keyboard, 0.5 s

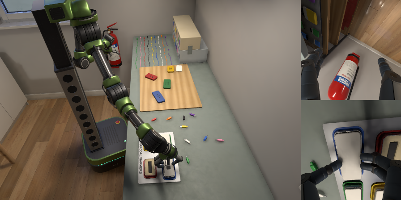R 40 925 526, 0 100 1, -100 1 -5, 37, tips 0 -27 129, 12 27 131, -12 27 131. L -429 947 1725, 18 88 45, -89 33 -30, 126, tips 0 75 145, 12 -74 147, -12 -74 147. Base. Camera 1813, -4 67 75, 100 6 0

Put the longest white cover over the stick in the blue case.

R> f1 s1 z17 thumb 0 -17 9 index 0 14 6 middle 0 14 6
